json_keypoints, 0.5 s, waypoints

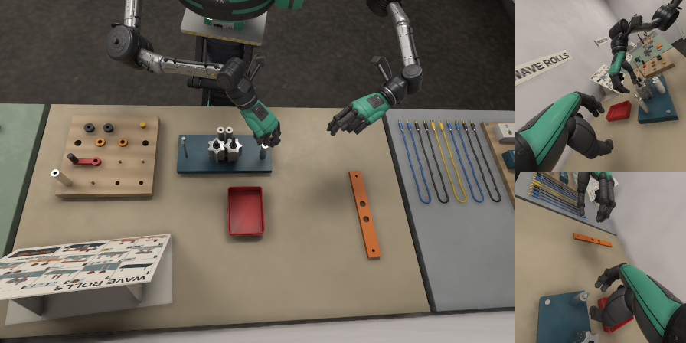R 437 191 167, 2 1 -100, 47 88 2, 35, tips 15 22 124, 24 72 125, 6 72 126, -10 40 65, -22 40 59. L 402 401 215, 32 -38 -87, -55 67 -50, 53, tips 15 -13 124, 24 -81 126, 7 -80 126, -10 -40 66, -22 -39 60. Base. Camera 891 160 924, -41 3 -91, -13 99 9
{"right": {"points": [434.8, 189.1, 287.4, 424.3, 166.2, 166.8, 450.2, 215.3, 168.0], "thumb": [14.6, 21.7, 124.4], "index": [24.0, 71.9, 125.5], "middle": [6.2, 72.5, 125.7], "ring": [-10.0, 40.1, 64.7], "little": [-21.8, 39.6, 59.2]}, "left": {"points": [364.1, 446.4, 319.2, 382.4, 425.2, 197.0, 422.4, 376.2, 233.2], "thumb": [14.8, -12.8, 124.3], "index": [23.9, -80.7, 125.6], "middle": [6.8, -80.4, 125.6], "ring": [-10.0, -40.0, 65.8], "little": [-21.6, -39.3, 59.6]}, "base": [0.0, 0.0, 0.000]}

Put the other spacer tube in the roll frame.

{"right": {"points": [498.2, 8.0, 313.2, 483.7, -14.8, 193.0, 513.8, 32.0, 193.4], "thumb": [14.7, 21.4, 124.4], "ring": [-10.0, 40.1, 65.5], "little": [-21.6, 39.6, 59.3]}, "left": {"points": [364.2, 445.3, 319.7, 382.4, 424.4, 197.4, 422.6, 375.1, 233.7], "thumb": [14.6, -12.9, 124.3], "middle": [6.8, -80.5, 125.5], "ring": [-10.0, -40.1, 65.9], "little": [-21.5, -38.7, 59.9]}, "base": [-0.1, -0.1, 0.000]}
